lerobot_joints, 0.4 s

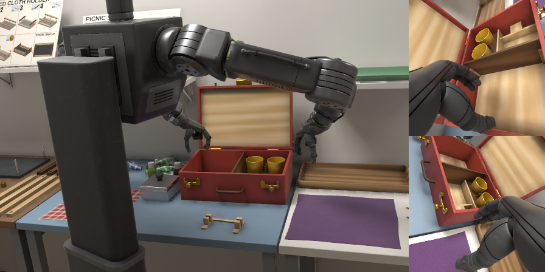R joints 49 69 -74 98 102 -41 -50, 459 -287 982, 0 0 -100, 47 88 0, 66, tips 13 0 104, 20 79 105, 5 78 106, -8 34 55, -18 33 50. L joints 30 48 -63 118 28 -55 33, 431 115 960, 1 0 -100, -83 56 0, 52, tips 12 -7 104, 20 -72 105, 5 -72 105, -8 -34 55, -18 -32 50. Torso joints 894. Base. Camera -725 -876 1468, 74 61 -29, 61 -78 -8
{"right_j1.pos": 48.7, "right_j2.pos": 69.4, "right_j3.pos": -74.3, "right_j4.pos": 98.0, "right_j5.pos": 102.0, "right_j6.pos": -40.6, "right_j7.pos": -50.2, "right_grip.pos": 82, "right_thumb_x.pos": 12.5, "right_thumb_y.pos": -0.4, "right_thumb_z.pos": 104.3, "right_index_x.pos": 20.1, "right_index_y.pos": 78.8, "right_index_z.pos": 105.3, "right_middle_x.pos": 4.9, "right_middle_y.pos": 78.5, "right_middle_z.pos": 105.5, "right_ring_x.pos": -8.4, "right_ring_y.pos": 33.6, "right_ring_z.pos": 55.5, "right_little_x.pos": -17.9, "right_little_y.pos": 32.9, "right_little_z.pos": 50.0, "left_j1.pos": 29.8, "left_j2.pos": 48.4, "left_j3.pos": -62.6, "left_j4.pos": 117.9, "left_j5.pos": 28.1, "left_j6.pos": -55.2, "left_j7.pos": 33.3, "left_grip.pos": 65, "left_thumb_x.pos": 12.4, "left_thumb_y.pos": -6.9, "left_thumb_z.pos": 104.3, "left_index_x.pos": 19.9, "left_index_y.pos": -71.6, "left_index_z.pos": 105.1, "left_middle_x.pos": 5.1, "left_middle_y.pos": -71.9, "left_middle_z.pos": 105.4, "left_ring_x.pos": -8.4, "left_ring_y.pos": -34.2, "left_ring_z.pos": 55.5, "left_little_x.pos": -18.0, "left_little_y.pos": -32.5, "left_little_z.pos": 49.8, "t1.pos": 894.3, "forward.pos": 0.0, "left.pos": 0.0, "turn_left.pos": 0.0}

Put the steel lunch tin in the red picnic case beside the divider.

{"right_j1.pos": 48.7, "right_j2.pos": 69.4, "right_j3.pos": -74.3, "right_j4.pos": 98.0, "right_j5.pos": 102.0, "right_j6.pos": -40.6, "right_j7.pos": -50.1, "right_grip.pos": 82, "right_thumb_x.pos": 12.4, "right_thumb_y.pos": -0.3, "right_thumb_z.pos": 104.3, "right_index_x.pos": 20.2, "right_index_y.pos": 79.3, "right_index_z.pos": 105.4, "right_middle_x.pos": 4.9, "right_middle_y.pos": 79.0, "right_middle_z.pos": 105.5, "right_ring_x.pos": -8.6, "right_ring_y.pos": 33.8, "right_ring_z.pos": 54.6, "right_little_x.pos": -17.6, "right_little_y.pos": 32.8, "right_little_z.pos": 50.0, "left_j1.pos": 18.9, "left_j2.pos": 65.7, "left_j3.pos": -63.5, "left_j4.pos": 125.1, "left_j5.pos": 24.1, "left_j6.pos": -39.8, "left_j7.pos": 33.8, "left_grip.pos": 65, "left_thumb_x.pos": 12.4, "left_thumb_y.pos": -6.6, "left_thumb_z.pos": 104.3, "left_index_x.pos": 19.9, "left_index_y.pos": -71.0, "left_index_z.pos": 105.1, "left_middle_x.pos": 5.1, "left_middle_y.pos": -71.6, "left_middle_z.pos": 104.9, "left_ring_x.pos": -8.5, "left_ring_y.pos": -33.8, "left_ring_z.pos": 55.2, "left_little_x.pos": -17.8, "left_little_y.pos": -32.4, "left_little_z.pos": 49.7, "t1.pos": 894.1, "forward.pos": 0.0, "left.pos": -0.3, "turn_left.pos": 0.0}
